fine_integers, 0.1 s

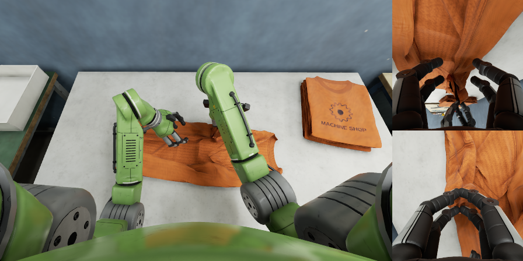R 437 -103 137, 11 -23 -97, -96 22 -16, 0, tips 18 -1 147, 18 8 148, -18 10 149, -18 -3 148. L 402 62 101, 12 -46 -88, 98 18 5, 50, tips 19 33 147, 18 -33 146, -18 -33 147, -18 33 147. Base. Head 0 63. Camera 95 0 724, 45 0 -89, 0 -100 0
43748,-10323,13661,18823,-24113,3834,0,1841,-102,14660,1842,767,14801,-1842,1032,14851,-1842,-335,14753,40216,6156,10113,17488,20713,-3870,4952,1865,3264,14671,1842,-3288,14649,-1842,-3295,14693,-1842,3297,14689,0,0,0,-7,11007

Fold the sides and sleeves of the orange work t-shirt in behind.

42435,-9916,12577,18331,-24976,4528,0,1859,3084,12278,1842,-3831,11031,-1842,-3776,11033,-1842,4216,10832,40199,6161,10121,17486,20712,-3863,4966,1865,3276,14669,1842,-3256,14651,-1842,-3330,14698,-1842,3324,14689,5,4,-1,-7,10999
